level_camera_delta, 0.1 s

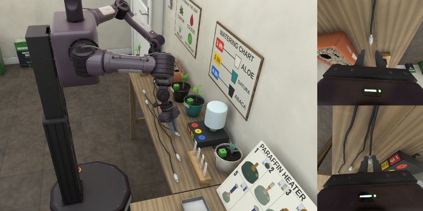R 112 956 1118, 32 91 -28, 65 1 76, 13. L 1 926 1683, 0 90 43, -100 0 -1, 30. Base. Camera 1000, 2 58 81, 100 -3 0

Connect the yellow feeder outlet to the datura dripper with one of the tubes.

R500500500500500500487 L498522484500508501500
